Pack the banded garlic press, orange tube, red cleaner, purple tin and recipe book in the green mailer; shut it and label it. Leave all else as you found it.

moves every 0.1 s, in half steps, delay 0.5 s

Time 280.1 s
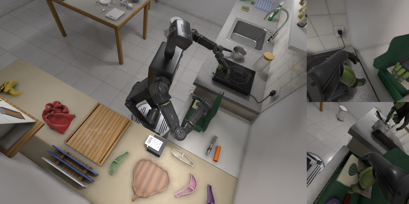C559 R615782414496600502547500588095t516490623i521600625m504601626r488600622l473596607e556748338 L654748465481581445414514549059t515490625i524416626m507416625r490460566l478461559e596725563

R496558500
R497546501
R498534499
R498522499t500519503i499486502m500497500r500498500l500501499
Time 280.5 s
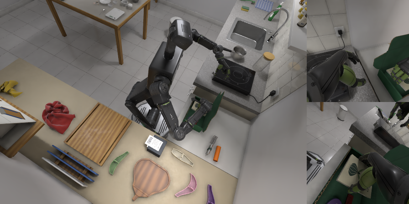C559 R615789413495600502547500588095t516490623i521600625m504601626r488600622l473596607e554750339 L654748465481581445414514549059t515490625i524416626m507416625r490460566l478461559e596725563

Rt500501500i499500500m501500500r499500500l500500501
Rt500498500i500502500m500503500r500502500l500502499
Rt500497499i500504499m500505500r500505500l500505498
Rt500494498i500509497m500511498r500510497l499512494
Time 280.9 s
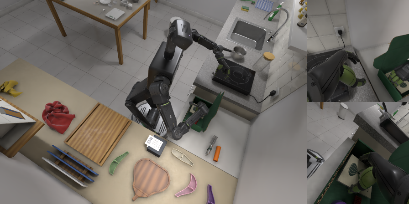C559 R615802413495600503547500588095t515490623i521600625m504601626r488600622l473596607e551755341 L654748465481581445414514549059t515490625i524416626m507416625r490460566l478461559e596725563

Rt500495497m500513497r500508498l500508496
Rt500497498m500512496r500505498
Rt500500499i500501499m500504498l500504497
Rt502501501m500498501l499503498
